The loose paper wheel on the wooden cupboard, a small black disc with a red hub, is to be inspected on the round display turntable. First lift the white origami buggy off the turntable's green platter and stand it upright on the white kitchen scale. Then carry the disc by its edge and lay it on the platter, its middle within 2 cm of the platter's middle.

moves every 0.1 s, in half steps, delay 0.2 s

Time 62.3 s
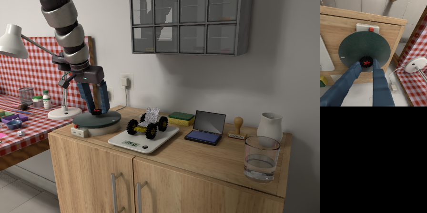C516 R434570471503593537403494524043e421447410

R500498497
hold
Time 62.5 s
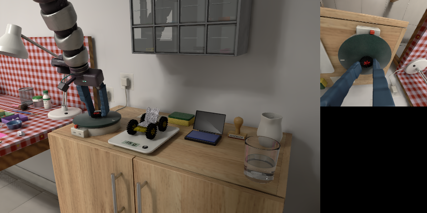C516 R434572470503593537403494524043e421449410

hold
R500496497500500500509
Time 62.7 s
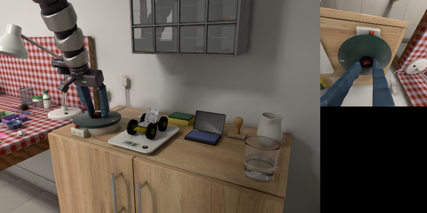C516 R434572470503593537403494524043e421449410

hold
hold
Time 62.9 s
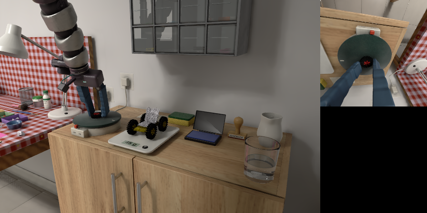C516 R434572470503593537403494524043e421449410

hold
R499496498500500500508
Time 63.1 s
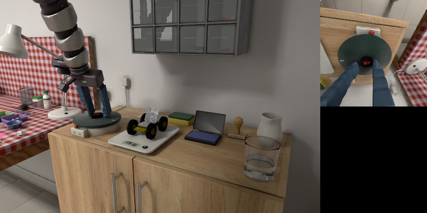C516 R434572470503593537403494524052e421449410

R496494498
R492490496500500500503
